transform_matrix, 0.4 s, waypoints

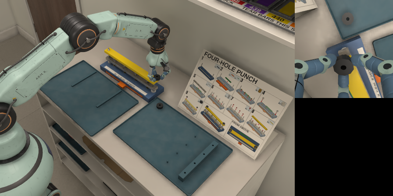R 653 -100 150, 0 -1 -100, -61 79 -1, 25, tips 0 -21 147, 17 10 146, -18 10 147. Base. Camera -128 -815 1125, 49 48 -73, 70 -71 0
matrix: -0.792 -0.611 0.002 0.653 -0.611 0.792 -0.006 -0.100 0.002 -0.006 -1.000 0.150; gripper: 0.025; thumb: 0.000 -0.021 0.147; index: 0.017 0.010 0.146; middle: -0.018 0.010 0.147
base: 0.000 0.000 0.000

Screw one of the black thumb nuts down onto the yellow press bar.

matrix: -0.578 -0.816 0.004 0.657 -0.816 0.578 -0.007 -0.084 0.003 -0.007 -1.000 0.160; gripper: 0.010; thumb: 0.000 -0.010 0.142; index: 0.007 0.004 0.141; middle: -0.007 0.001 0.142
